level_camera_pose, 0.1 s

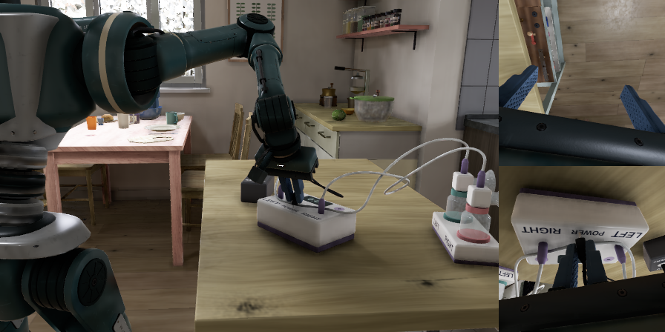R 96 276 863, 24 86 44, -89 1 46, 12. L -314 123 1211, 0 100 0, -98 0 19, 110. Base. Camera 374, 0 24 97, 100 -1 0
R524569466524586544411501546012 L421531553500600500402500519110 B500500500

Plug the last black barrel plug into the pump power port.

R525569468527581552411500546000
